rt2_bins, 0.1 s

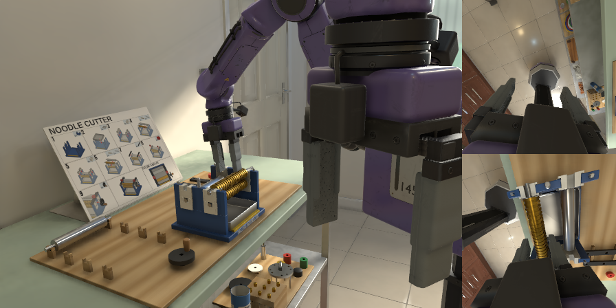R 244 -509 165, -7 13 -99, 52 -84 -14, 40. L 461 157 317, 0 0 -100, 0 -100 0, 94. Base. Camera 673 350 456, -44 -86 -26, -89 46 -4

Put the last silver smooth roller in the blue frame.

0 145 124 128 123 125 128 148 128 128 128 128 128 128 0 128 128 128
